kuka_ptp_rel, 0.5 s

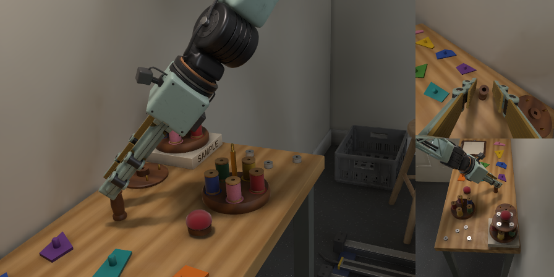R joints 36 66 75 -98 15 -66, 915 -750 86, 37 -58 -73, -84 -54 0, 46. Torso joints 160. Camera 1490 -179 487, -78 -48 -39, -49 87 -9

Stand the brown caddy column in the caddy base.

PTP_REL {A1 0.01, A2 1.57, A3 -0.71, A4 -3.21, A5 0.15, A6 3.31}
